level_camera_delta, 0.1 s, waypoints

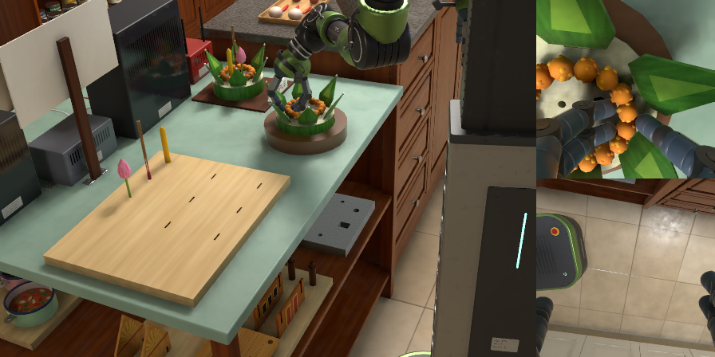R 440 708 1622, 0 100 0, 20 0 98, 126, tips 0 -75 146, 12 74 147, -12 74 147. L -6 813 1574, -13 99 -1, -99 -13 -7, 17, tips 0 18 145, 12 -16 146, -12 -15 147. Base. Camera 896, -4 55 84, 100 7 0

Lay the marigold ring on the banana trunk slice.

R500500500500500500500 L500500500500500501506t500502500i500496500m500496500 B500500500
